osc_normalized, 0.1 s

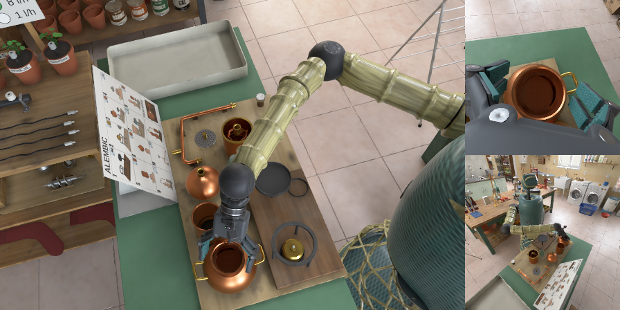R 449 485 913, -27 55 -79, 90 44 0, 112. Camera 197 649 1903, 39 -36 -85, -75 -66 -6

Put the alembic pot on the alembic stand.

[0.000, 0.000, 0.000, 0.000, 0.000, 0.000, -0.28]
